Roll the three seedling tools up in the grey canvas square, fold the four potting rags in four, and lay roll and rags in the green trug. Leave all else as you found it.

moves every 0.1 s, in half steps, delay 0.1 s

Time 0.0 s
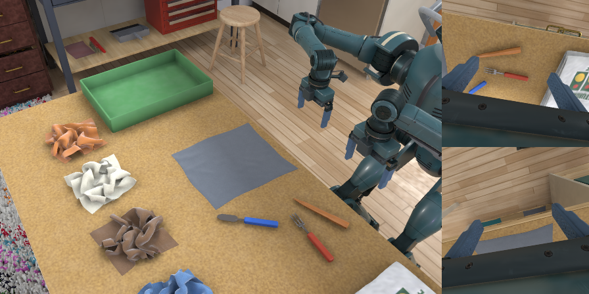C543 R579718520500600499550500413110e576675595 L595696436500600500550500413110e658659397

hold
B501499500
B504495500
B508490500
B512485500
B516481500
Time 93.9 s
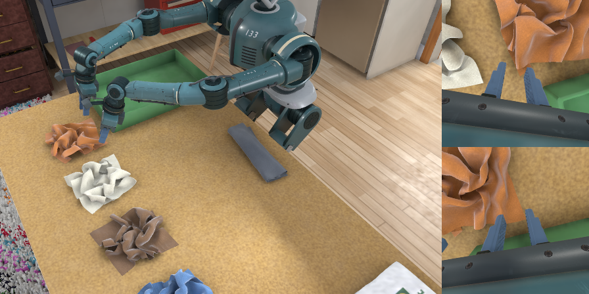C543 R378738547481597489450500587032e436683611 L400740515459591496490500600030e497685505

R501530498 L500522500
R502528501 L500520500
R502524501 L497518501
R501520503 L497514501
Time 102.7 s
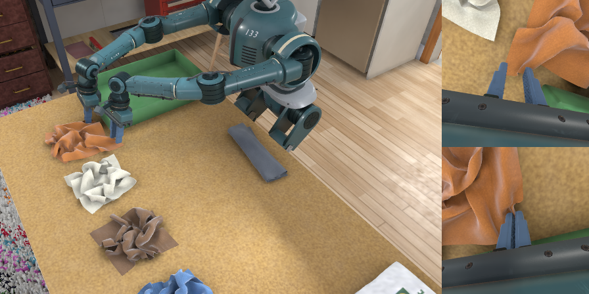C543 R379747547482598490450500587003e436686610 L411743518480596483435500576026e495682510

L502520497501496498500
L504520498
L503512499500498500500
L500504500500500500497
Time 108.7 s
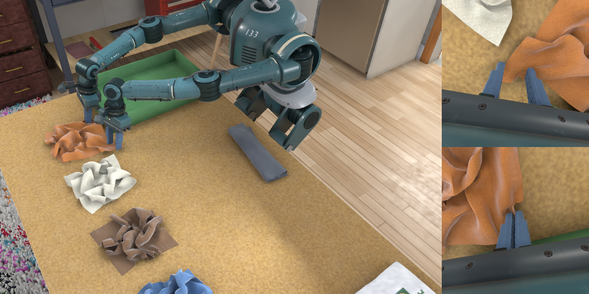C543 R379747547482598490450500587003e436686610 L409747515486597482421500562034e491685518

L500504500500500500497
hold
hold
L501504498501500498497
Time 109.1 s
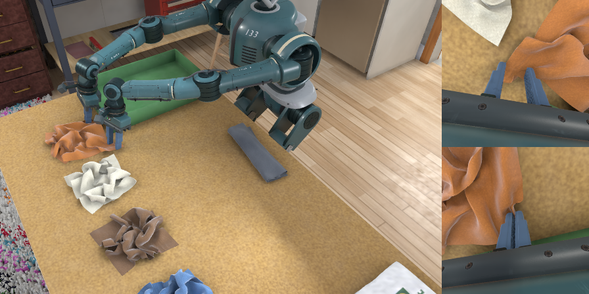C543 R379747547482598490450500587003e436686610 L409747515486597482421500562031e492685518

hold
L500504500500500500497
hold
L501504498498500499497
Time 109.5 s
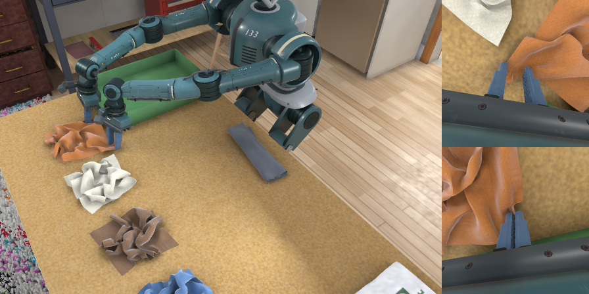C543 R379747547482598490450500587003e436686610 L409747515486597482421500562026e491685518

hold
L500502500500500500497
hold
L499504497501500498497
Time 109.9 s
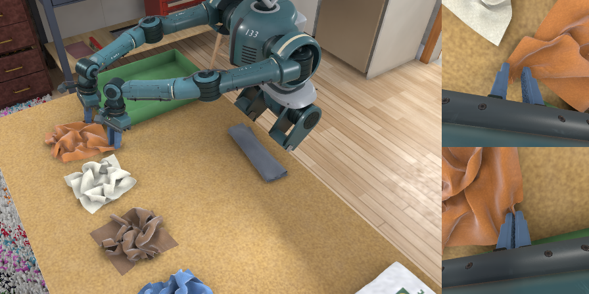C543 R379747547482598490450500587003e436686610 L409747515486597482421500562020e491685518

hold
L501502498500500500497
hold
L501504498500500500497
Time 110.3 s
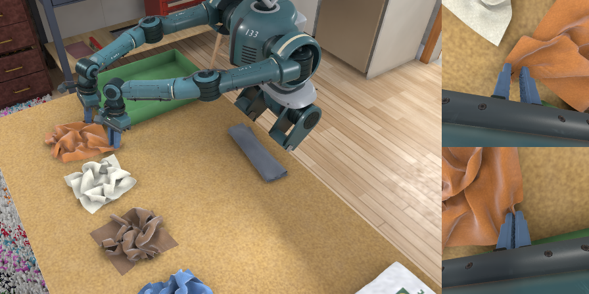C543 R379747547482598490450500587003e436686610 L409747515486597483421500562015e491685518

hold
L501504498498500499497
hold
L501504498500500500497
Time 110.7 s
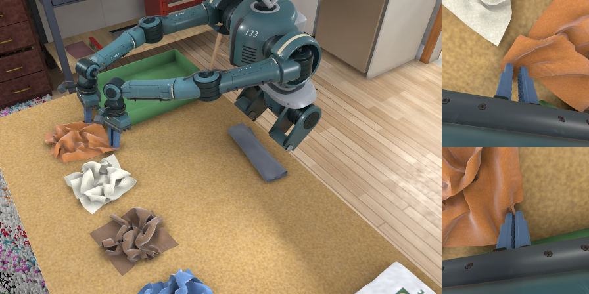C543 R379747547482598490450500587003e436686610 L409747515486597482421500562010e491685518

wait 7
L501506498
hold
hold
hold
hold
L501508498499500497497
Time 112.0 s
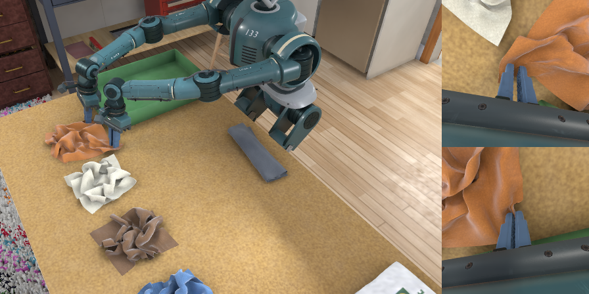C543 R379747547482598490450500587003e436686610 L409747515485597482421499562007e492685517

L501508498499500497504
hold
L501508498500500500504
hold
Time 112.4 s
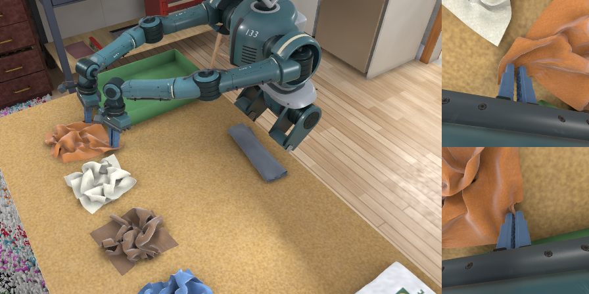C543 R379747547482598490450500587003e436686610 L409747515485597482421499562006e491685518

hold
hold
hold
R498492499499500502500 L501496498498504499500
R497482501497500505500 L501484498495510501500
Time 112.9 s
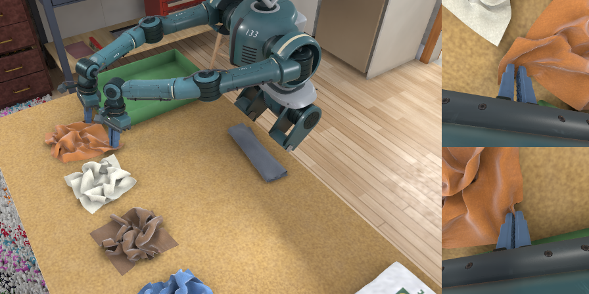C543 R379746547481598490450500587003e436686611 L409746515485597482422500563005e492685517

R499470502496500507500 L501474498494512503504
R501464503497500505500 L499466497495512504504
R500462504497500505500 L499460497495512504500
R498460503496500507500 L498458499494512506500
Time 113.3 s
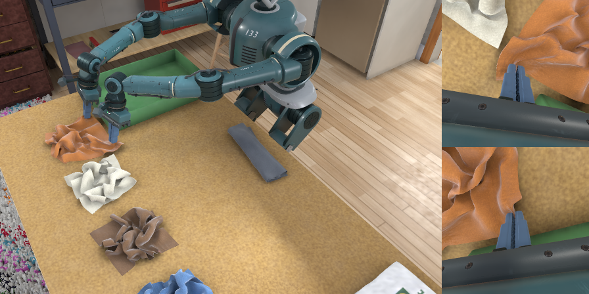C543 R378740547478597487450500587003e434684615 L409741515481596480427500569002e493682513

R500454504494500510500 L498454496492514509500
R502450504493500512500 L498450496494516510500
R501444505493500512500 L499444495494516510500
R501442505493500512500 L497440494491516511500
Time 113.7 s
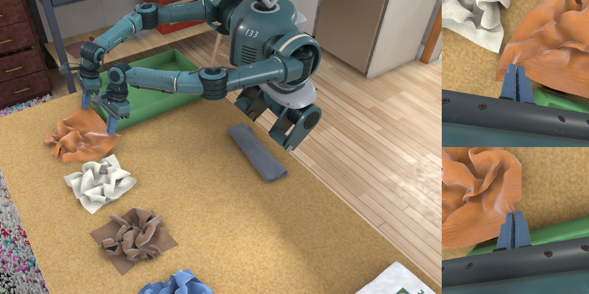C543 R379728548469593482450500587003e432677624 L408728514471593477436499577002e497674506

R502436508492500514500 L496436491491516511500
R505430507492500514500 L496432491491516511500
R507426509493500512500 L496426491491516511500
R507430509494500510500 L497430489492516509500
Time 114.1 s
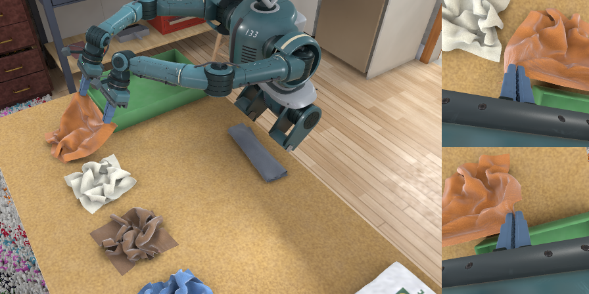C543 R380713550460588477450500587003e431671632 L407713512460588475446500584002e501667501

R503456506496500507500e502476517 L498456492496510507500
Re501486505
R497502501
hold
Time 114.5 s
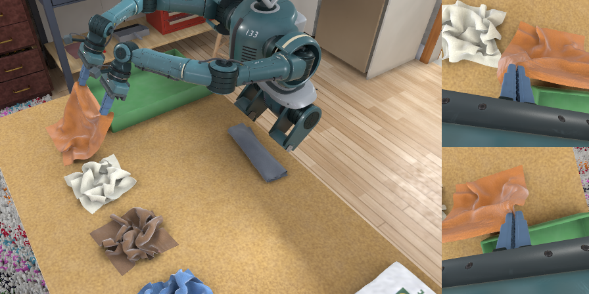C543 R380707551457587475450500587003e431668634 L407708511456586475450499587002e502665499

hold
hold
hold
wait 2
R500474500499500502500 L500474500497500501500
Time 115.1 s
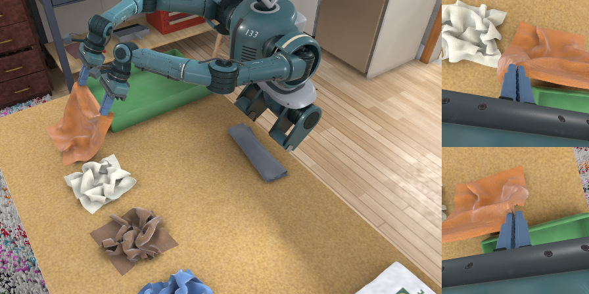C543 R380707551457587475450500587003e431668634 L407708511456587475450499587002e502665499

R500448500497500505500 L499448502496500502500
R504436500497500505500 L499434502497500505500
R506438501497500505500 L499438502497500505500
R507438500497500505500 L499440502497500505500
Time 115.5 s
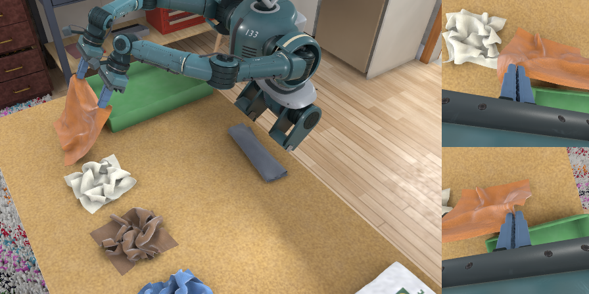C543 R380698551455585474450500587003e432664635 L407699511455585474450500587002e503661500

R506438501 L501440503497500505500
R510438499500500504500 L503436499498500503500
R512434500499500506500 L505432499498500503500
R518428501 L513428501498500503500
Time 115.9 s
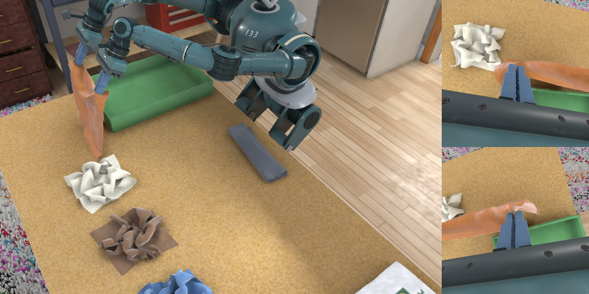C543 R382683551451583472450500587003e434657634 L407683511452583472450500587002e504653503

R523428504498500503500 L520430502498500503500
R528442503 L525442501498500503500
R532458500499500502500 L531458499
R537476496501500498500 L537476496501500498500
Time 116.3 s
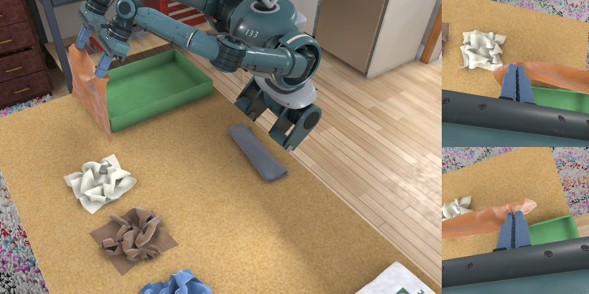C543 R388669552449581471450500587003e436651635 L412670511449581471450500586002e508647502

R546490492503500495500 L545490491504500493500
R556498487505500491500 L554500487505500491500
R566500483505500491500 L564500482505500491500
R572498480505500491500 L573500478505500491500e551492456
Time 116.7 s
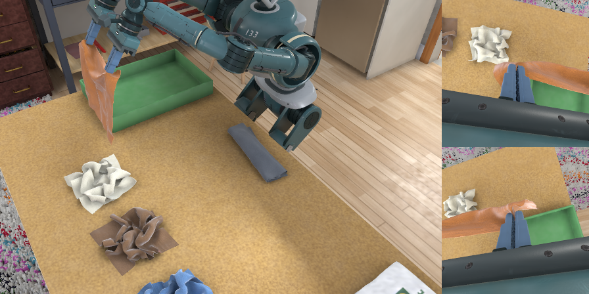C543 R399667549453584473450500587003e437648633 L422667509453584473450500587002e515646494

R578498478505500491500 L579500477505500491500
R579500477505500491500 L579500479506500490500
R579500479505500491500 L579500479506500490500
R576500484505500491500e514480480 L576502484505500491500
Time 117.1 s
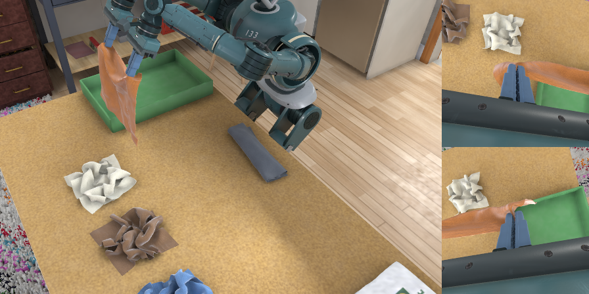C543 R416666545458588476450500587003e439646627 L439667504458588476450500587002e527645484

R572500491505500491500 L572502491505500491500
R568502498506500490500 L568502498504500489500
R563504502506500490500 L563504502504500489500
R560508505506500490500 L560510508507500488500
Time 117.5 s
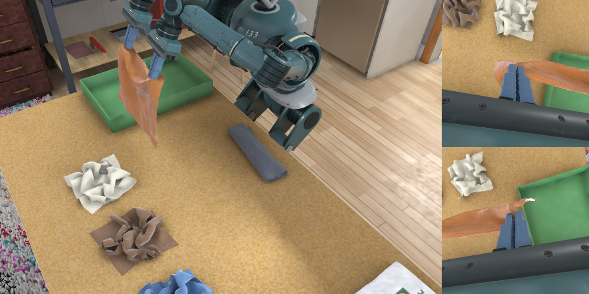C543 R430667543463591479450500587003e441643625 L453667502463591479450500587002e534646480

R560512508507500488500e508488498 L559514509507500488500
R559516509505500487500e510482503 L558518511507500488500
R557520513506500490500e505490503 L560520512507500488500
R558524516506500490500e500500500 L559524514507500488500
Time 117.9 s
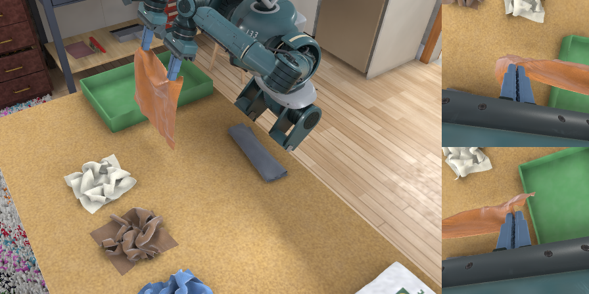C543 R445670545472595484450500587003e443640624 L468670505472595484450500587002e543648475

R558526516507500488500e498504499 L557528517507500488500
R556528519507500488500 L555528521507500488500e535498492
R552526521506500490500 L552526521506500490500e535492495
R532516516504500493500 L533516515504500493500
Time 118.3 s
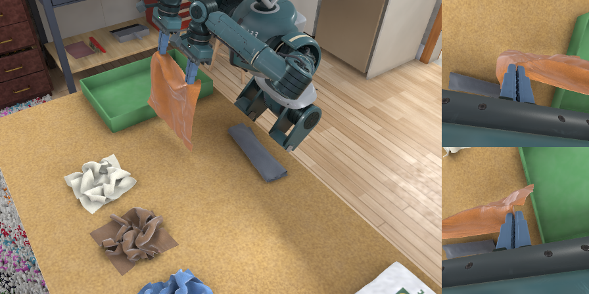C543 R457676549480597489450500587003e443641624 L480676508480597488450500586002e550648473

R509506505
hold
hold
hold
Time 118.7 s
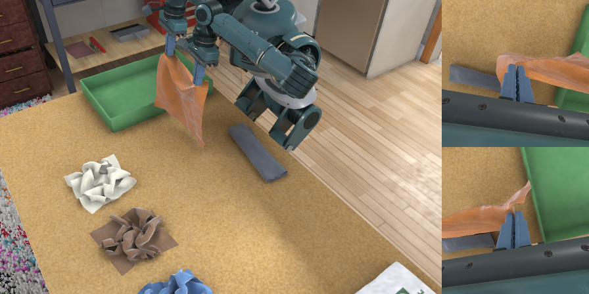C543 R460677550482598490450500587003e443641624 L483678510482598490450500586002e551649473

L500500500
R500500500
hold
hold
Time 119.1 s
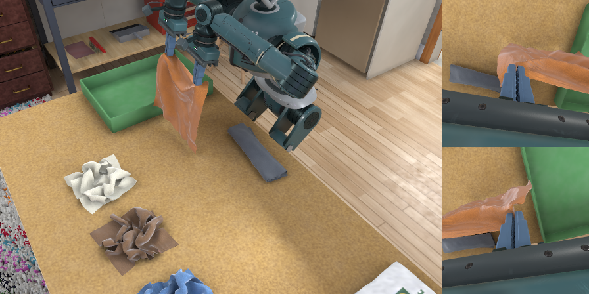C543 R460677550482598490450500587003e443641624 L483678510482598490450500586002e551649473

hold
hold
hold
hold
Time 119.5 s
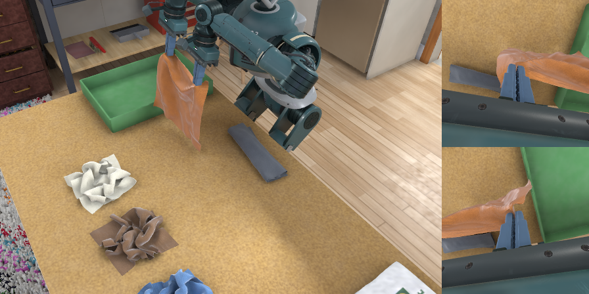C543 R460677550482598490450500587003e443641624 L483678510482598490450500586002e551649473

hold
hold
hold
hold
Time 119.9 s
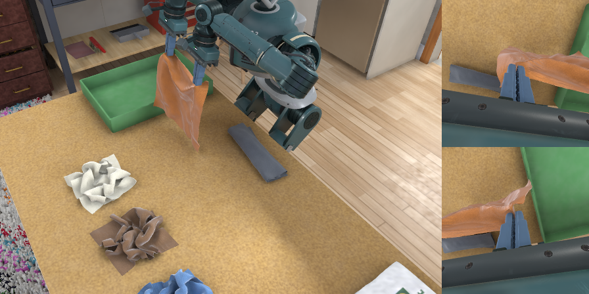C543 R460677550482598490450500587003e443641624 L483678510482598490450500586002e551649473

hold
hold
hold
hold
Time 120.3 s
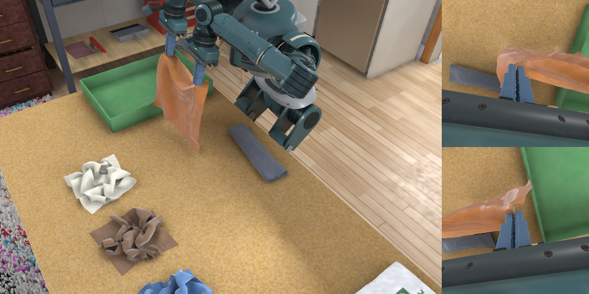C543 R460677550482598490450500587003e443641624 L483678510482598490450500586002e551649473

hold
hold
hold
hold
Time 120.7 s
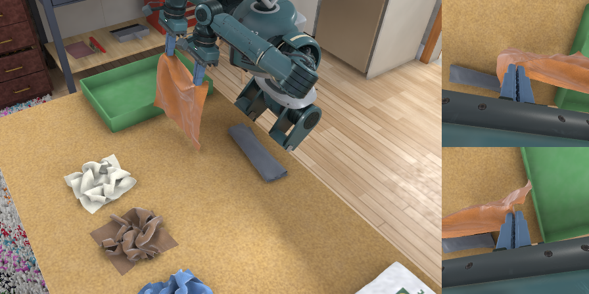C543 R460677550482598490450500587003e443641624 L483678510482598490450500586002e551649473

hold
hold
hold
hold
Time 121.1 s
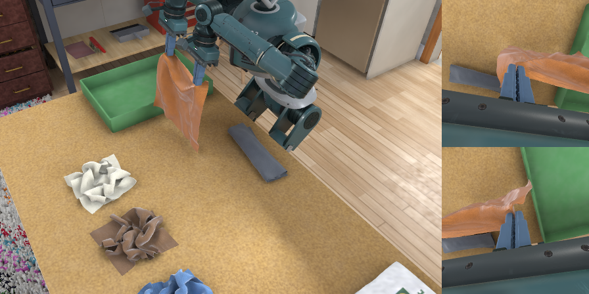C543 R460677550482598490450500587003e443641624 L483678510482598490450500586002e551649473

hold
hold
hold
hold
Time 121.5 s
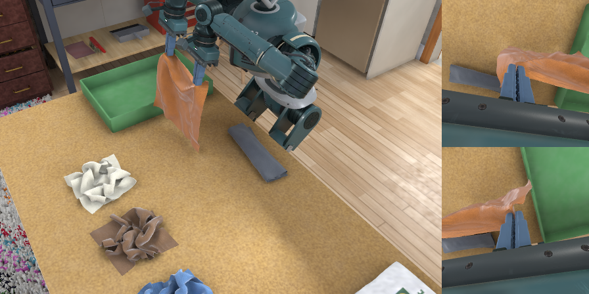C543 R460677550482598490450500587003e443641624 L483678510482598490450500586002e551649473

hold
hold
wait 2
R538500494 L538500494
R573502490 L573502490
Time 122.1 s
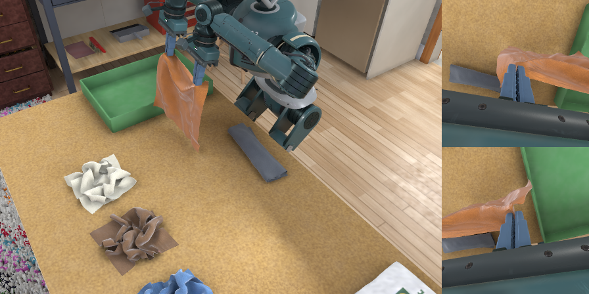C543 R460677550482598490450500587003e443640623 L484678510482598490450500587002e553649472

R580502486 L582504487
R562504490 L564506489
R536508493 L538508494
R518512497 L518512497
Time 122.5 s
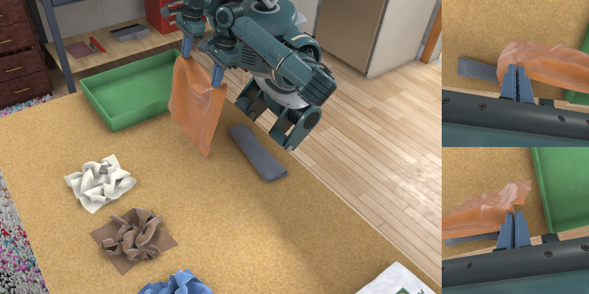C543 R474678548482598490450499587003e447638617 L498678507481598489450500586002e564653470

R504524498 L502524497
R494538494 L493536496
R488542493 L490542494
R486540492 L486540492
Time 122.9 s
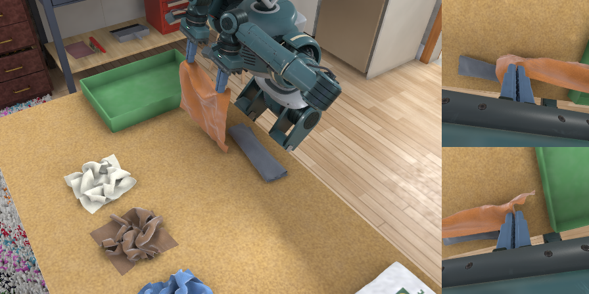C543 R476684547482598490450500587003e446641615 L499685506482598489450500586002e566657468

R480536491 L479536488
R474532485 L474532485
R467528481 L467528481e489504498
R462526478 L464526479
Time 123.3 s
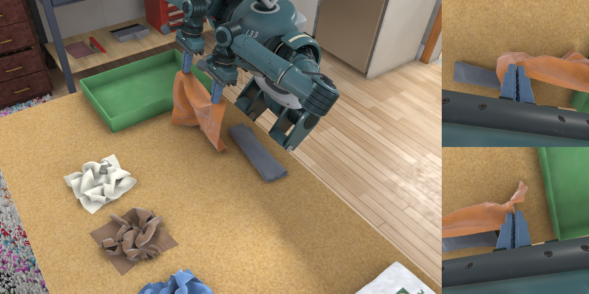C543 R472691545482598490450500587003e444644615 L496692504482598489450500586002e565659468

R459526478 L460524477
R459526478 L459526476
R462526478 L460526477
R464528479 L463526480
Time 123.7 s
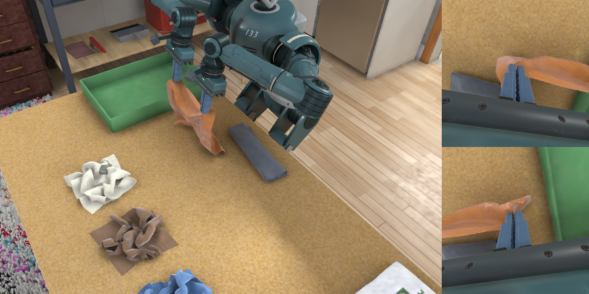C543 R462697539482598490450500587003e442649613 L486698498482598490450500586002e559661467

R464528479 L464526479
R464526479 L464526479
R464526479 L465526480
R465526480 L465526480
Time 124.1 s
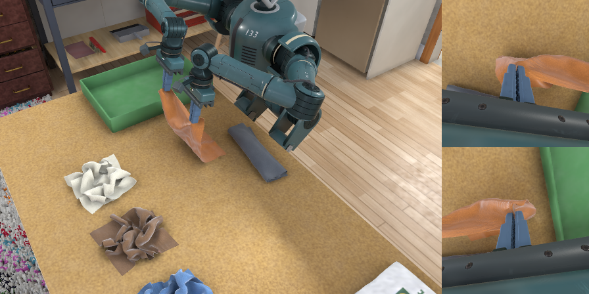C543 R454703534482598490450500587003e441654611 L478704494482598489450500586002e555663467

R464526482 L464526479
R465524480 L465524480
R467522481 L467524481
R469522482 L469522482e482502503
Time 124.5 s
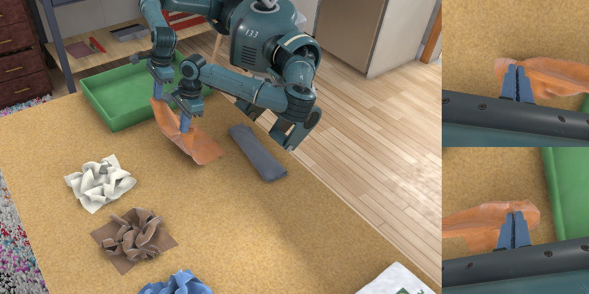C543 R447709530482598490450500587003e440657609 L470710489482598490450500586002e550665468

R468522484 L469520482
R471522483 L471518483
R472520484 L472520484
R474518485 L474518485
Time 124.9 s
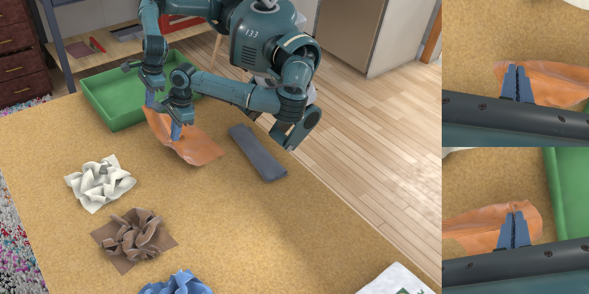C543 R441713527482598490450500587003e441660607 L465714486482598489450500586002e546666468

R484510491 L483510490
R495504497
hold
hold
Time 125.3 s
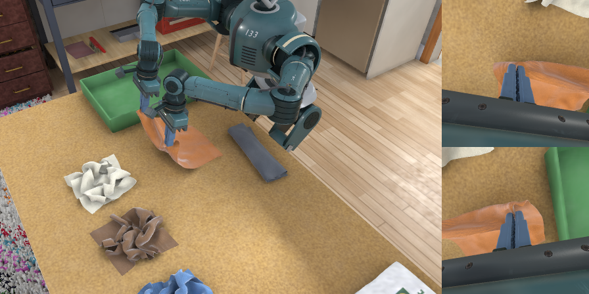C543 R437716525482598490450500587003e441662605 L461716484482598489450500587002e543667469

L500500500
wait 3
R498496499
R490482494498500503500 L493492496498500503500
R481466489497500505500 L484486491497500505500
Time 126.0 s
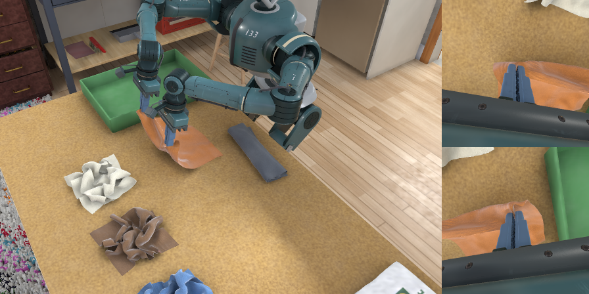C543 R437715525482598490450500587003e441662605 L461716484482598489450500586002e543667469

R478464487496500507500 L479484488496500507500
R476472486496500507500 L478488487496502507500
R472480484496500507500 L476492486496502507500
R471488486496500507500 L476496486495500509500
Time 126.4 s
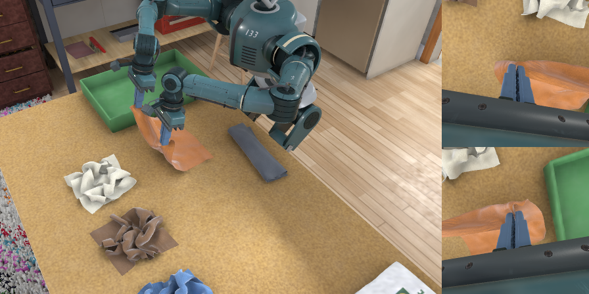C543 R433709522477597487450500587003e442659604 L457713482478597487450500587002e542666469

R471498486495500509500 L474500485495500509500
R471502483494500510500 L471500483495500509500
R469508482495500509500 L469502482495500509500
R467514481495500509500 L467506481495500509500
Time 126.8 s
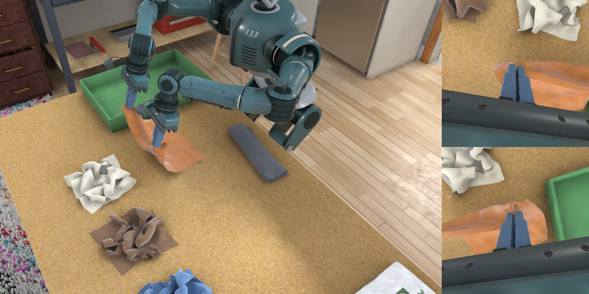C543 R426707518471594484450500587003e443659602 L451713478472595484450500587002e540667470

R467520481494500510500 L465510480494500510500
R469524482495500509500 L465510480495500509500
R480516491497500505500 L479506488497500505500
hold
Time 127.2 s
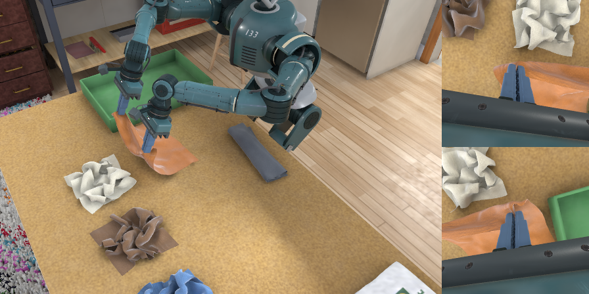C543 R419711514466592480450500587003e444662600 L444715474466592480450500587002e537668471

R500498500
hold
hold
hold
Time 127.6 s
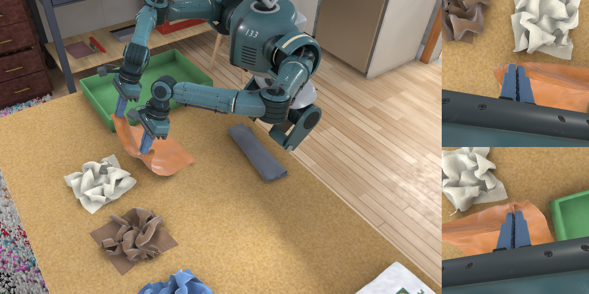C543 R419712514465591480450500587003e444663600 L443715474465591480450500587002e537668471

hold
R495514504501492498500 L507502511501492498500
R490528508502484497500 L514506524501484498500e498488503
R489532510502482497500 L517510531502482497500
R492528509502482497500 L520512530502482497500
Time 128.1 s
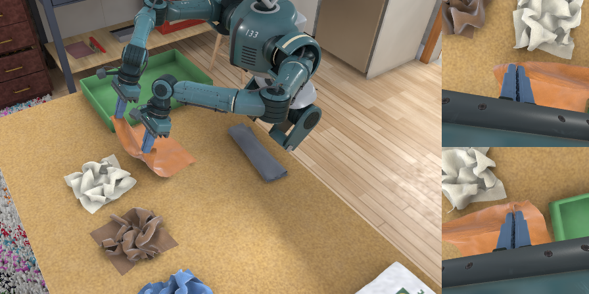C543 R417715515467592478445500584003e442665602 L444716476467592478445500584002e537667471

R497526510501484498500 L522514527502484497500
R502524513501488498500 L522514527501488498500
R510520518501492498500 L524516526501492498500
R522518522500494500500 L527520525501494498500
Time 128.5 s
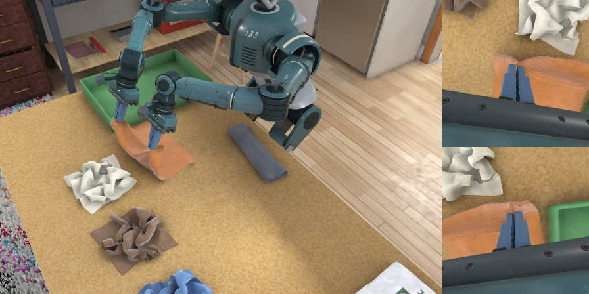C543 R417721517471593476436500577003e440668605 L449718482471593476436500577002e536667471

R528518528500494500500 L527522525500494500500
R531518530e487494530 L525522524500496500500
R529520526500496500500e490494524 L524524523501496498500
R525520524 L524524523
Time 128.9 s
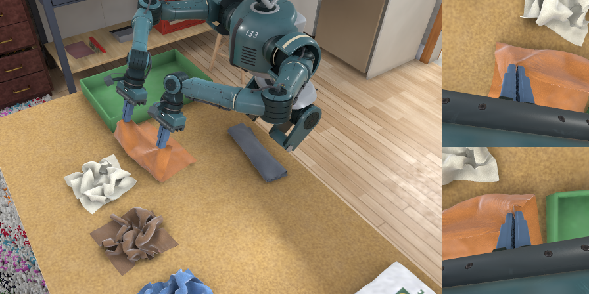C543 R422725522472593474433500574003e437668612 L454723488472593474433500574002e539668470

R524524526 L524526523
R525524524 L522526522
R524526523 L522530522500500500500
R522526522503500499500 L521530519
